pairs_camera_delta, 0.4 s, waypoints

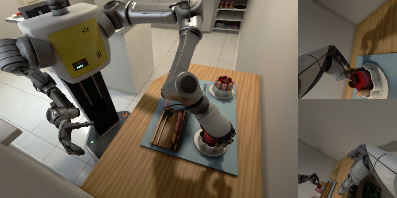R -262 149 605, 99 0 -17, -11 76 -64, 104, tips 9 -10 133, 25 112 135, 7 113 135, -11 113 131. L 242 132 496, 55 46 69, -41 -58 71, 1, tips 16 -38 134, 17 -63 136, 7 -47 74, -11 -45 65. Base. Camera 1420, -9 -69 -72

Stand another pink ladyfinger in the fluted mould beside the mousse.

R: position x=+0 y=+0 z=+0 | L: position x=+0 y=+0 z=+0 grip=+3 thumb thumb_x=+0 thumb_y=+2 thumb_z=+0 index index_x=+0 index_y=-2 index_z=+0 middle middle_x=+0 middle_y=+0 middle_z=+2 ring ring_x=+0 ring_y=+1 ring_z=+3 | base forward=+0 left=+0 turn_left=+0.0
